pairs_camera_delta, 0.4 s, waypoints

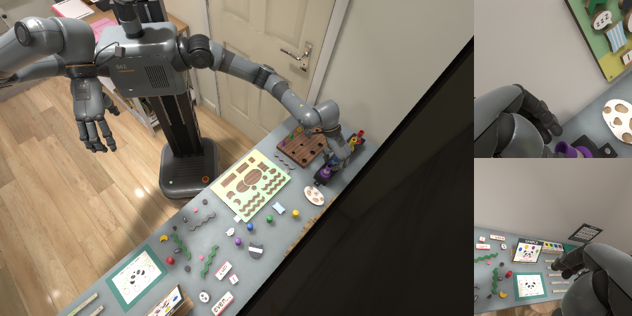R -330 -77 653, 3 53 85, 8 85 -53, 96, tips 17 -13 122, 29 106 123, 6 107 125, -18 107 121. L 367 20 967, 2 53 85, -67 -62 40, 21, tips 17 -28 124, 25 -65 125, 6 -66 125, -13 -40 66. Base. Camera 967, -3 -53 -85

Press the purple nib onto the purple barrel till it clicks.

R: position x=+0 y=+0 z=+0 thumb thumb_x=+0 thumb_y=+0 thumb_z=+0 | L: position x=-37 y=-37 z=+8 rotation rx=+0.0 ry=+1.8 rz=+2.8 grip=+2 thumb thumb_x=+0 thumb_y=+0 thumb_z=+0 index index_x=+0 index_y=-2 index_z=+0 middle middle_x=+0 middle_y=+0 middle_z=+0 ring ring_x=+0 ring_y=+0 ring_z=+0 | base forward=+0 left=+0 turn_left=+0.0
